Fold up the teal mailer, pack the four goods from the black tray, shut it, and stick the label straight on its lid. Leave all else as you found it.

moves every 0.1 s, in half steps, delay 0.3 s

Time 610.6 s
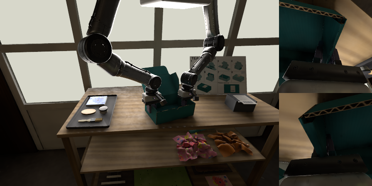C525 R570615442500600500407500464009e621526491 L515610421500600500406500465016e458518385

L499512499
hold
hold
hold
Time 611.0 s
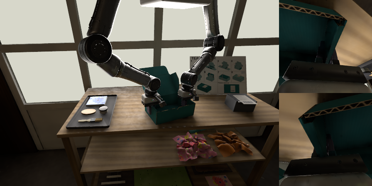C525 R570615442500600500407500464009e621526490 L514612421500600500407500465009e458518385

hold
R501508501500500500508 L499512499500502500508
L499514499
L499518499
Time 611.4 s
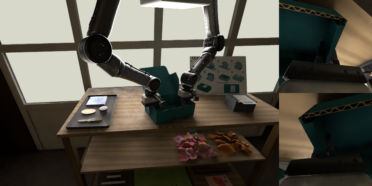C525 R570615442500600500407500464009e621526490 L514612421500600500406500465008e458518385

L499526499
L499532499
L499528499499500501508
L499528499500500500508
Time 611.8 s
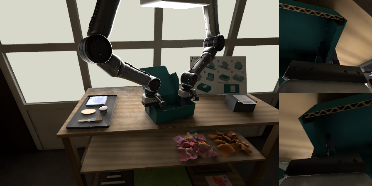C525 R570615442500600500407500464009e621526491 L514612421500600500406500465009e458518385

R501510501501500499510 L497528500500502500510
R501516501 L497528500
R504522501500502500500
R504524501e489506500 L497528500
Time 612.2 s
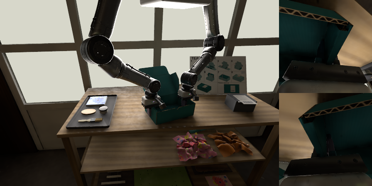C525 R570615442500600500407500464010e621526491 L514615421500600500407500464010e460519386

hold
R504522501501502499497 L497530500500500500497
hold
hold
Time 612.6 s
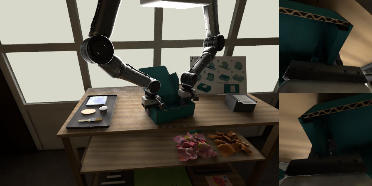C525 R570615442500600499407500464020e621526491 L514615421500600500406500465020e460519386

R504522501501502499497
hold
hold
hold
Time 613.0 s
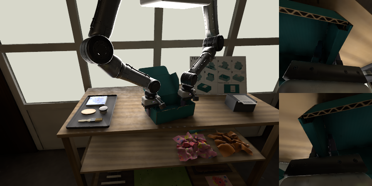C525 R570615442500600499407499465017e620526491 L514615421501600500406501465020e460519386

hold
L496530499500500503497
hold
hold
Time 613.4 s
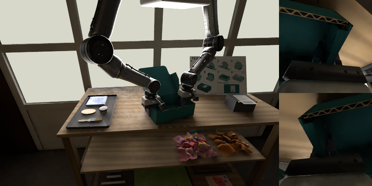C525 R570615442500600499407499465013e620526491 L514615421501600500406501465017e460519386

R504514501501502499527 L496524499499500501526
R504506501 L496516499
R501492501 L497508500
R500476500 L500498500
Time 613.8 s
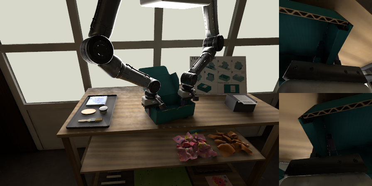C525 R570615442500600500406499465013e620526491 L514615421500600500406500465014e460519386

R499448499 L501484501
R500422497500498500516e524486516 L503468500e487490496
R497398494500490500500e524486519 L501448499e479484490
R495386489500478500500e517488517 L499430501e473478484
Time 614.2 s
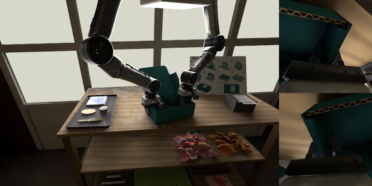C525 R570611442500600500406500465034e622526491 L514614421500600500406500465028e459519386

R492404469500450500500e490502510 L499410501500502497500e468472478
R488432450500422500500e459516506 L491402503501506496520e456468481
R482454442500408500500e438524502 L467428512503518486500
R484464443500408500500e431524498 L449462525505528476500
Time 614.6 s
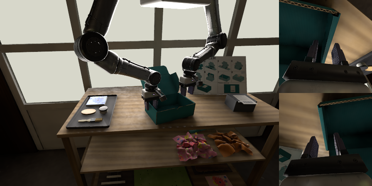C525 R570590440500600500411500455045e627523495 L514602421500600500406500465040e455516383

R486476457500426500500e441518496 L450488526506526477500
R491484470500448500500e455512497 L467496515504518485500
R500492483501472499500 L489502505
L496502504500502497500
